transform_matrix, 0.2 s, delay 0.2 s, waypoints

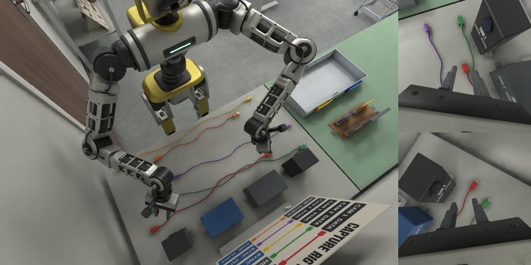R 482 -334 106, 35 -36 -87, -72 -69 0, 35. L 485 191 91, 29 40 -87, 80 -60 -1, 35. Base. Camera 586 -208 926, -36 19 -91, 53 85 -3
right matrix: 0.601 -0.720 0.347 0.482 -0.625 -0.694 -0.358 -0.334 0.498 -0.001 -0.867 0.106; gripper: 0.035
left matrix: 0.525 0.799 0.295 0.485 0.692 -0.602 0.400 0.191 0.496 -0.006 -0.868 0.091; gripper: 0.035
base: 0.000 0.000 0.000

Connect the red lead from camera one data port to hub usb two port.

right matrix: 0.333 -0.923 0.192 0.491 -0.802 -0.384 -0.457 -0.378 0.496 -0.002 -0.868 0.082
left matrix: 0.190 0.976 0.104 0.493 0.846 -0.217 0.487 0.183 0.498 -0.005 -0.867 0.071
